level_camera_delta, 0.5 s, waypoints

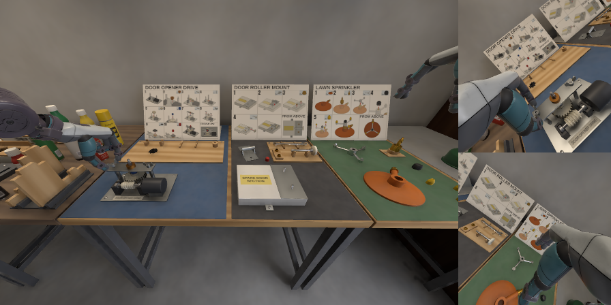R 587 126 466, 0 100 0, -8 0 100, 119, tips 21 -14 152, 30 130 154, 6 130 155. L -407 321 418, 1 100 5, -24 5 -97, 17, tips 22 -31 153, 23 -82 155, 9 -56 78. Base. Head -5 34. Camera 430, 0 57 82, 100 0 0

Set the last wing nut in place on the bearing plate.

R499500500t500500500m500500500 L500500500500500500503t500502500i500498500m500500500 B500500500 E499500
